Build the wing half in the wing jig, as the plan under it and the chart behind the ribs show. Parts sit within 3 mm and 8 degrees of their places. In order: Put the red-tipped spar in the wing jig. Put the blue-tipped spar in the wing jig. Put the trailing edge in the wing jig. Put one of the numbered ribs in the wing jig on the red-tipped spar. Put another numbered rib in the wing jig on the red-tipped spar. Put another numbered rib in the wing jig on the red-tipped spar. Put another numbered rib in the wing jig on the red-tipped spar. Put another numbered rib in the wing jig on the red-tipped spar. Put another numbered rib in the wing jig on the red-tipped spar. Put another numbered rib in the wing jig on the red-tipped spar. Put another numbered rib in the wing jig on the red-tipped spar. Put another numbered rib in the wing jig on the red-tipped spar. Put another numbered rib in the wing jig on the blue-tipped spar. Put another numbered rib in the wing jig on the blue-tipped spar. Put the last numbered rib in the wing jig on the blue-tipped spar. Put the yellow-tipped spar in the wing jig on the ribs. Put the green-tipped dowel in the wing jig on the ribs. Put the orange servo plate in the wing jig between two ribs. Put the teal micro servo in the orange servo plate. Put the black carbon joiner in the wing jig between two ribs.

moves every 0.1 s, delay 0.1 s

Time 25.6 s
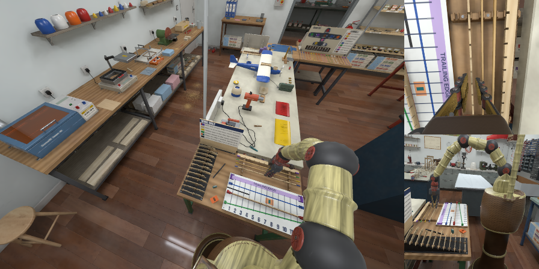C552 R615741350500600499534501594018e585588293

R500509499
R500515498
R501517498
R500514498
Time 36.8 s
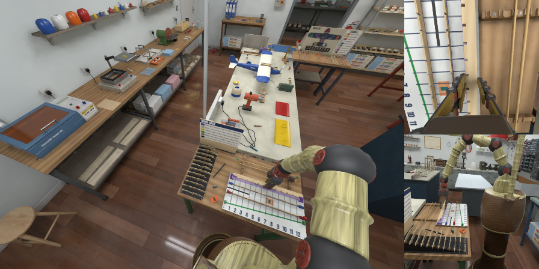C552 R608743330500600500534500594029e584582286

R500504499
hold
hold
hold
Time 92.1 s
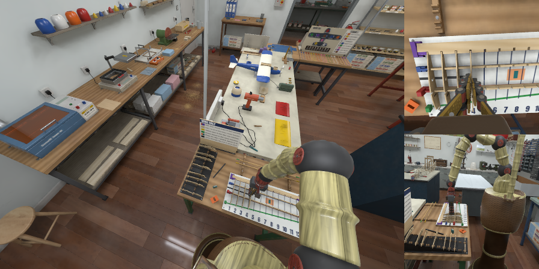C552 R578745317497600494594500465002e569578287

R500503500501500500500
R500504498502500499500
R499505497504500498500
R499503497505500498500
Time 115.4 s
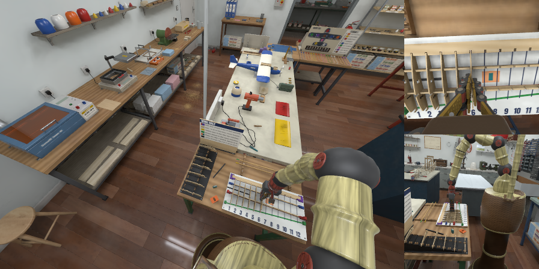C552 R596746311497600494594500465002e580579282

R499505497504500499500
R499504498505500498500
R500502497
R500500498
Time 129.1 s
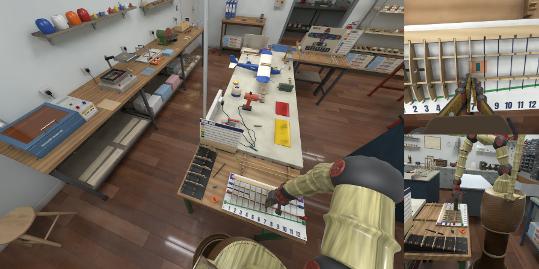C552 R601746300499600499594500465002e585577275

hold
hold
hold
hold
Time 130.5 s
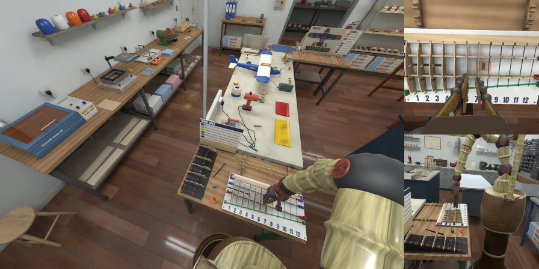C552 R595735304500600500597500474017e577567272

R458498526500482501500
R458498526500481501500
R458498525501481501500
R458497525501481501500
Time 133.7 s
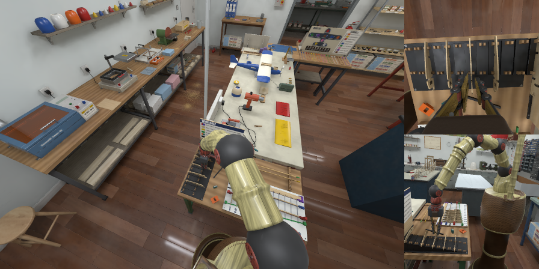C552 R502740364500600499535501594017e520589300

hold
hold
hold
R501498499500500500483
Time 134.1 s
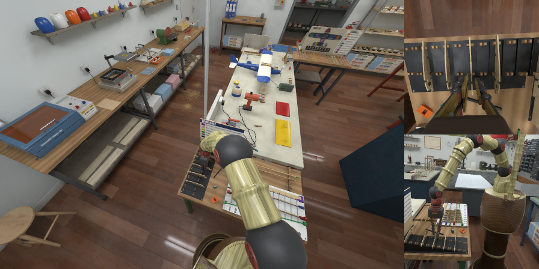C552 R502741364500600500535501594017e520589300

hold
hold
hold
hold
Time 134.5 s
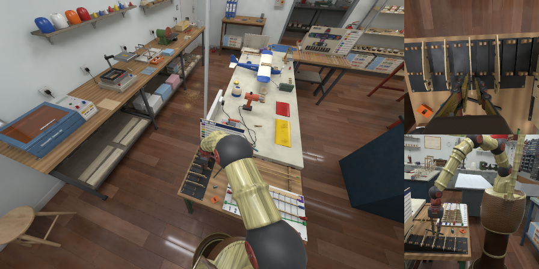C552 R502741364500600499535501594016e520589300

R500498498
hold
hold
hold
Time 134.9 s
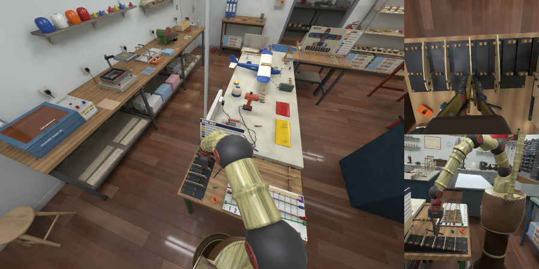C552 R502741364500600499535501594002e520589300

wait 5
R500497498
hold
hold
hold
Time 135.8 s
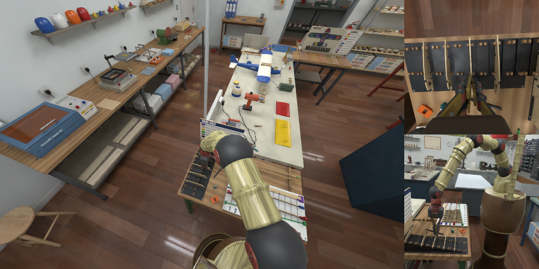C552 R502740364500600499535501594002e520589300

R501493498
R501486498
R501481498
R502479497500501500500
R511477492500505500500
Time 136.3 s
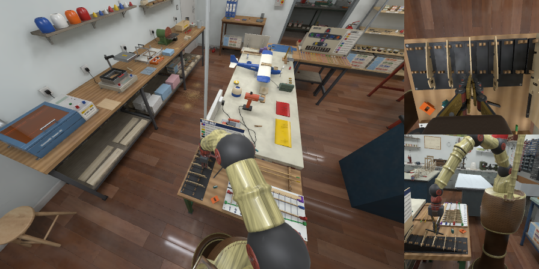C552 R502736363500600500535501594002e520586298

R522477486500509500500
R535485478499514500500
R544495472499517500500
R548501469499519500500
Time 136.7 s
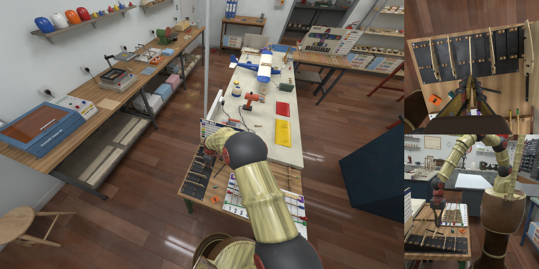C552 R511729359500600500546500589002e526577294

R549501469499520500500
R548500470499520499500
R548500469498520499500
R548500469499520499500
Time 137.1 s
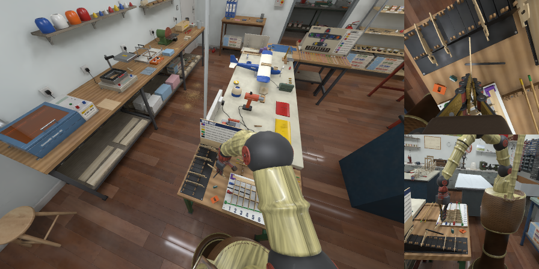C552 R530730346499600499569502572002e537572290

R549501469499520499500
R549501469499519499500
R549501469498519499500
R549501469498520499500
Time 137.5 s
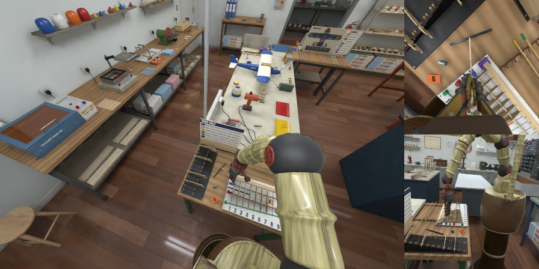C552 R550730334498600498587503550002e548569285

R549500470499520499500
R549500469499520499500
R549501469499520499500
R549501469498519498500
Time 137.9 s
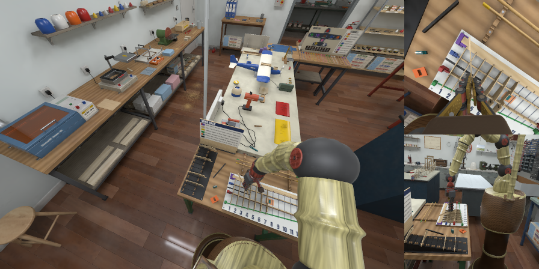C552 R573731320497600497598503519002e564567279

R549501470498519498500
R549500470499520498500
R549501470499520499500
R548501470498519499500
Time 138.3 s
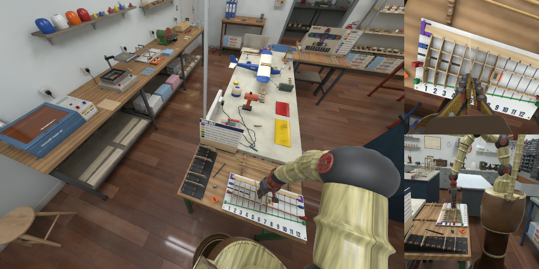C552 R590732309497600496600503494002e574567274

R546503471498518498500
R536508478499514498500
R523513485499509498500
R511514493499504499500
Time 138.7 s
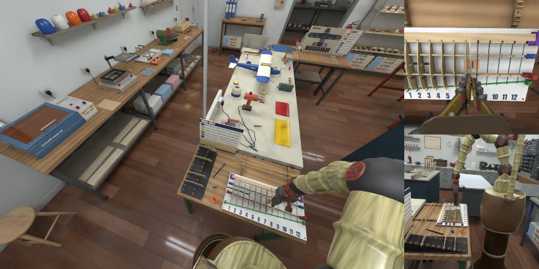C552 R608735298497600495595502469002e585569269

R503511498
R500506499
hold
hold
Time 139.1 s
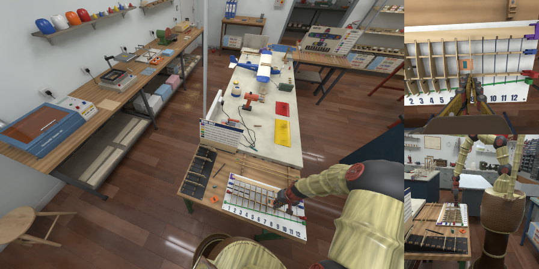C552 R610740296497600494594501465002e589573270

hold
R499501500
R499503500
R499505499
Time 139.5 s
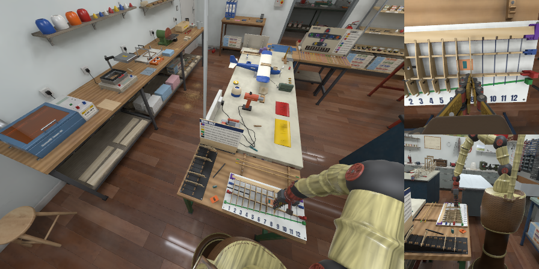C552 R610740297497600494594501465002e589573271

R500505499
R500504499
R500503500
R500503499501500499500
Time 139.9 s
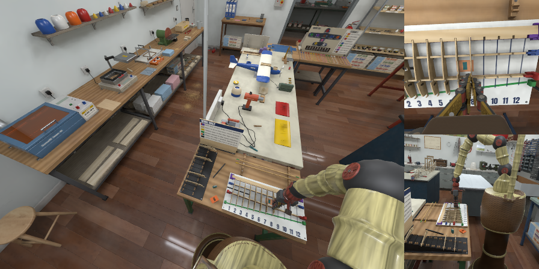C552 R610743297497600494594501465002e590575272

R500504498502500499500
R499505497504500499500
R499506497505500499500
R500504497
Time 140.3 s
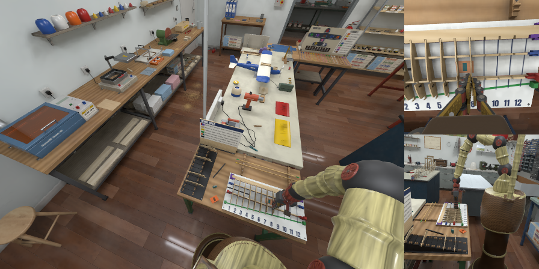C552 R610745296499600498594501465002e591577272

R500500498501500499500
R500499499
hold
R500499500501500500511
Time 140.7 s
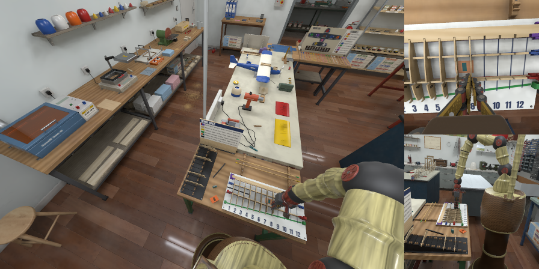C552 R610746296500600499594500465002e590577272

hold
R500499499
hold
hold
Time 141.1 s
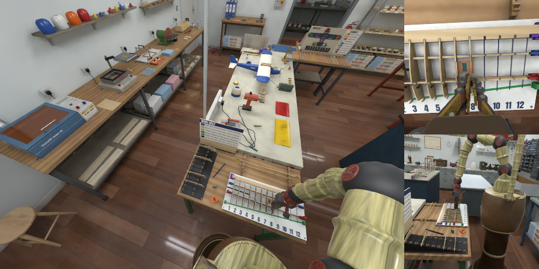C552 R610746296500600500594500465012e591577272

hold
hold
hold
R500493499
R500487499
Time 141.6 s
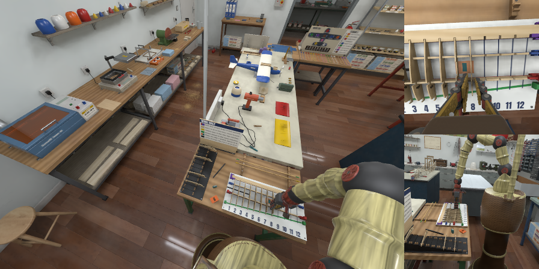C552 R610746296500600500594500465017e591577271

R498477502500499500500
R493471505500497500500
R484473516500493500500
R473481526500489500500
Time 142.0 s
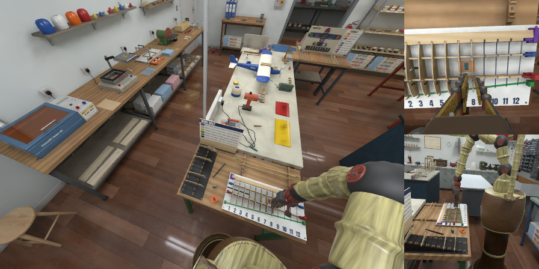C552 R609738298500600500594500467017e586571269

R465489535499485500500
R462493540500484500500
R460496541500483501500
R460495540500483501500
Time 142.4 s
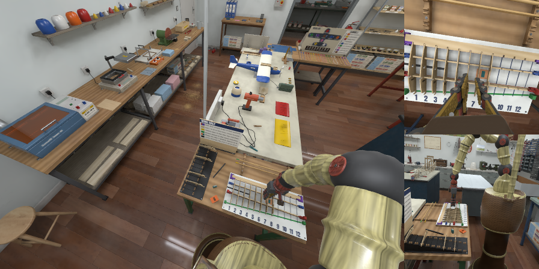C552 R596733311501600499599499486017e576568274

R460495540501483501500
R460495540501483501500
R460495539501482501500
R461495540501482501500
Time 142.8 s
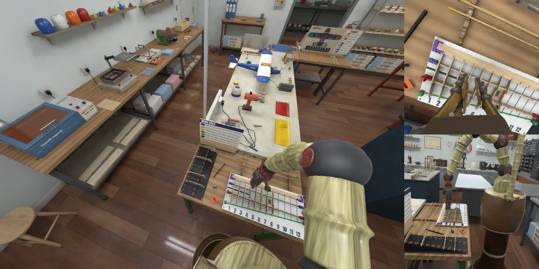C552 R578731331501600499599499514017e562570284

R461495541501483501500
R461496541500483501500
R460495541500483501500
R460495540501483501500
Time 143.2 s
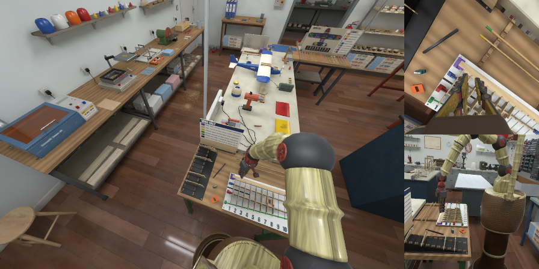C552 R564730346501600499594500535017e555573289

R461494540501483501500
R461495539501483501500
R461495539501483501500
R461495540501483501500
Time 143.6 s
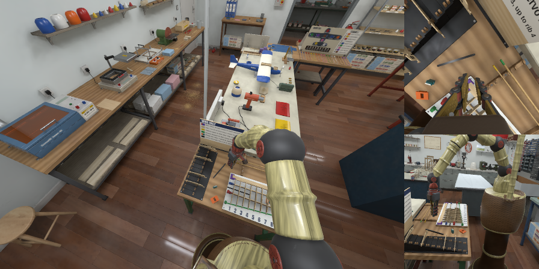C552 R548729363500600499582500557017e546578296

R461494540501483500500
R461494540501483500500
R461494540501483501500
R461495539501483501500
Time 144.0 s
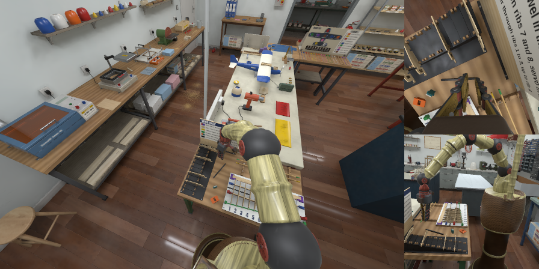C552 R531727380501600499565500576017e537586303

R461495539501483500500
R462496538501484500500
R468500533501486501500
R476505524501489501500
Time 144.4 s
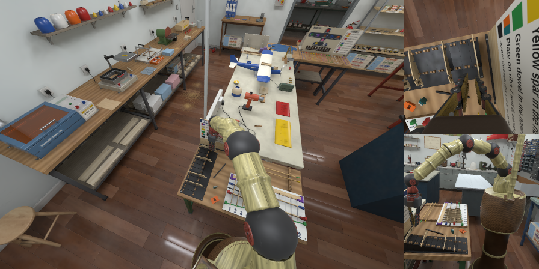C552 R515726398501600499545501589017e528598310

R486507513501493501500
R494506505
hold
R501500498
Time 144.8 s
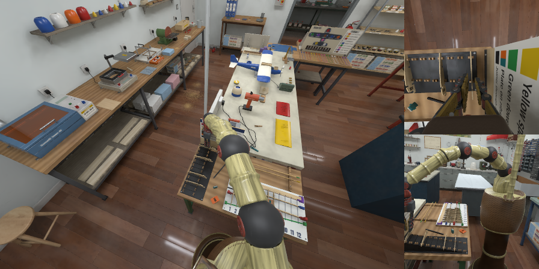C552 R508729405500600499534501594017e525607314

hold
hold
R500502498
R500506498
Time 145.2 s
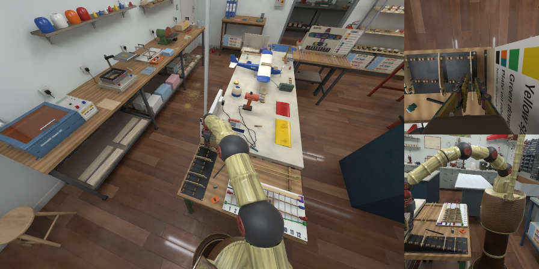C552 R508730405500600499535501594017e525608314

R501511498
R501513498
R501512497
R500507498
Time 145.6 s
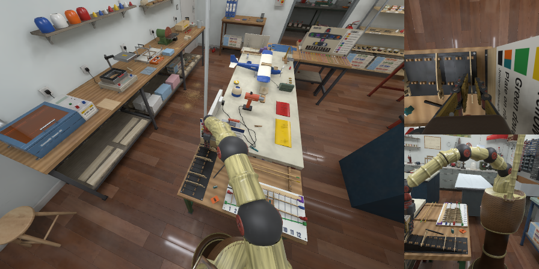C552 R508734405500600499535501594017e525611315

hold
hold
R501497497500500500483
hold
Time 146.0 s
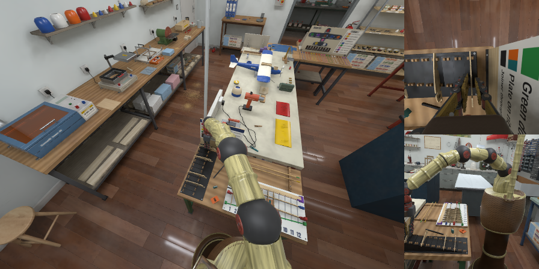C552 R508737405500600499535501594017e525612315

hold
R500498499
hold
hold
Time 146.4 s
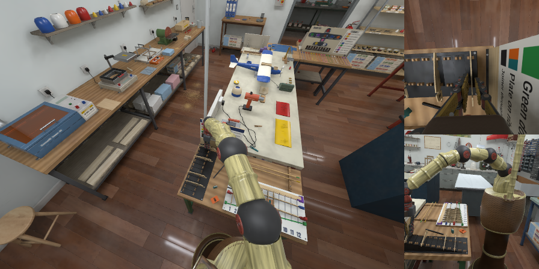C552 R508737405500600499535501594014e525613316

hold
hold
hold
hold
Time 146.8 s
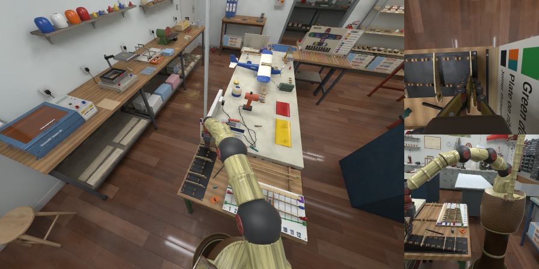C552 R508737405500600499535501594002e525613316

R501492498
R501486498
R501482497
R504482494500501500500
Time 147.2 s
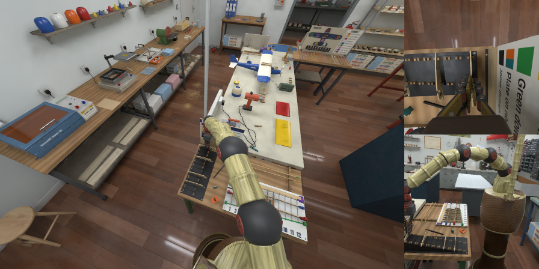C552 R508733405500600500535501594002e525609315

R513483486500505500500
R523484479500509500500
R533490470499512500500
R540497463499515500500
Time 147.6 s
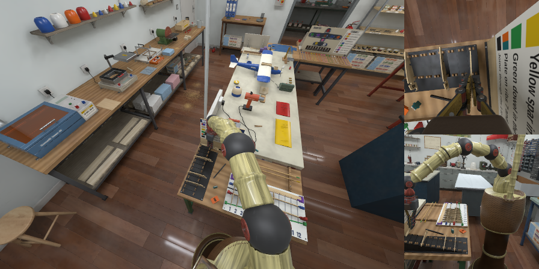C552 R515728399499600500543500590002e528601312

R543502460499516500500
R543502460499517500500
R542502460499517499500
R543501460498516499500
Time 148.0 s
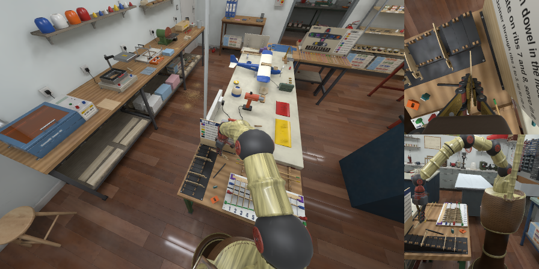C552 R532729383499600499563501577002e537590306

R543501460498516500500
R543501460499517500500
R543502460499517499500
R543502460499516499500
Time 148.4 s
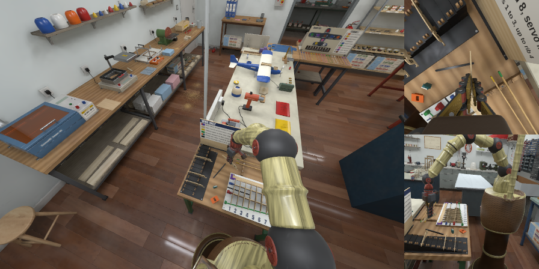C552 R550730367498600498580502560002e546582299

R543502461499516499500
R543502461499517500500
R542502460498517500500
R543501460498516499500
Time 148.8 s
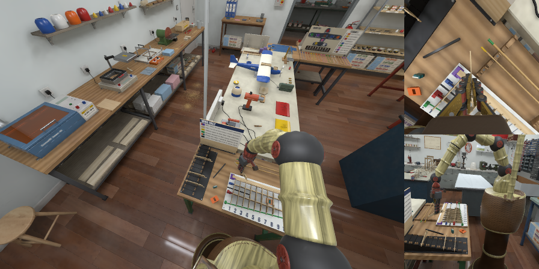C552 R570732349498600497593503536002e559576292

R543501460499516499500
R543502460499517499500
R543502460499517499500
R543502460498516499500
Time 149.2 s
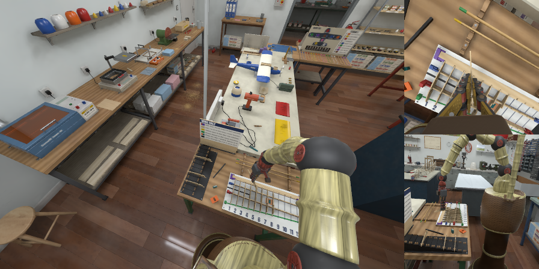C552 R585733335497600497599503515002e567574287

R543501461498516499500
R543502461498517499500
R543502461499517498500
R543502460499516498500
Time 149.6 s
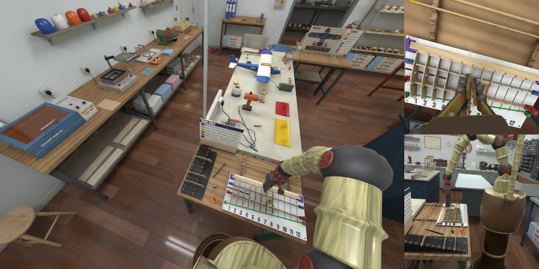C552 R605735317497600495599502488002e582573278

R541503461499515499500
R539505464498515499500
R529510473498511499500
R519514483499507499500
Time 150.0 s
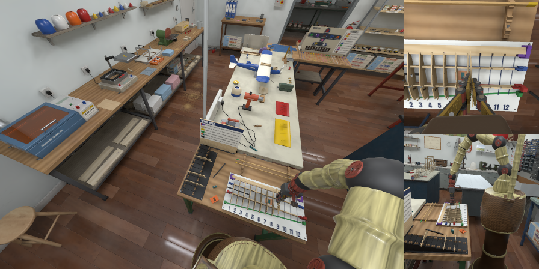C552 R619737304497600495595502469002e590574272

R509514492
R503510497500501499500
R499505499
hold
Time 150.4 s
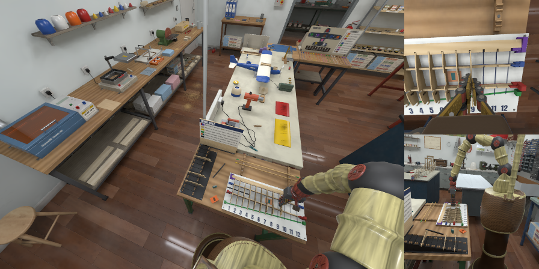C552 R622743301497600494594501465002e595578272

hold
hold
R500500499
R501502500
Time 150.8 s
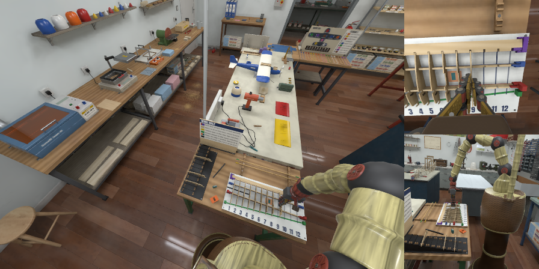C552 R622743301497600494594501465002e595578272

R500504499
R500504499
R500504499
R500503500
